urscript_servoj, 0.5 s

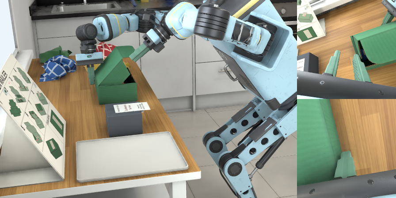R joints 131 4 -101 39 115 -80 -58, 692 -47 48, -1 26 -96, 100 0 -1, 0. L joints 152 42 -101 134 56 -82 63, 531 143 184, 79 -3 -61, -35 -85 -40, 30. Torso joints 257. Base. Camera 742 1733 570, -15 -93 -33, -98 18 -5
servoj([2.2878, 0.0755, -1.7611, 0.6738, 2.0018, -1.3895, -1.0087]) # right
rq_move(255) # right
servoj([2.6579, 0.7391, -1.7656, 2.3361, 0.9769, -1.4290, 1.1082]) # left
rq_move(185) # left
set_torso([0.257])
set_base([0.000, 0.000, 0.0000])

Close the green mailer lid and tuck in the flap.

servoj([2.2873, 0.0844, -1.7625, 0.6924, 1.9978, -1.3736, -0.9986]) # right
servoj([2.6476, 0.5043, -1.5836, 2.1252, 1.2679, -1.5663, 0.4710]) # left
